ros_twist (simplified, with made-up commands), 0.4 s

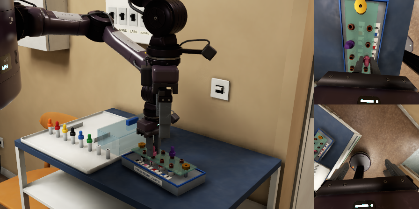R 504 -200 356, 0 0 -100, 0 -100 0, 110. L 508 222 82, 0 0 -100, -77 -64 -1, 20. Base. Camera 452 -897 620, 6 95 -31, 100 -5 2

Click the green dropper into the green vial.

right_twist: {linear: {x: 0.000, y: 0.000, z: 0.000}, angular: {x: 0.00, y: 0.00, z: 0.00}}
right_gripper: {position: 0.110}
left_twist: {linear: {x: 0.000, y: 0.000, z: 0.000}, angular: {x: 0.00, y: 0.00, z: 0.00}}
left_gripper: {position: 0.032}
cmd_vel: {linear: {x: 0.000, y: 0.000}, angular: {z: 0.000}}
